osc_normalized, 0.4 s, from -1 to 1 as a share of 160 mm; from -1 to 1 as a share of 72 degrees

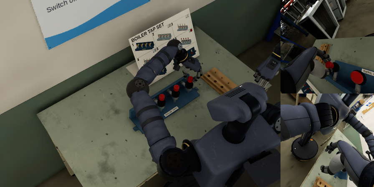R 230 -330 1092, 0 0 -100, -34 94 0, 53, tips 15 13 124, 24 81 125, 6 81 125, -10 40 66, -22 39 60. L 491 -134 957, 0 0 -100, 54 84 0, 25, tips 14 -25 125, 25 -65 126, 6 -66 125, -10 -43 56, -22 -42 51. Base. Camera -253 512 2139, 53 -25 -81, -43 -90 0

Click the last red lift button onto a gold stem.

[0.000, 0.000, 0.000, 0.000, 0.000, 0.000, -0.12, 0.000, 0.000, 0.000, 0.000, 0.000, 0.000, 0.000, 0.000, 0.000, 0.000, 0.000, 0.000, 0.000, 0.000, 0.000, 0.004, 0.000, 0.028, 0.000, 0.000, 0.000, -0.53, 0.006, 0.138, 0.000, -0.006, -0.155, 0.000, 0.000, -0.147, 0.000, 0.001, 0.009, 0.034, -0.001, 0.005, 0.027, 0.000, 0.000, 0.000]
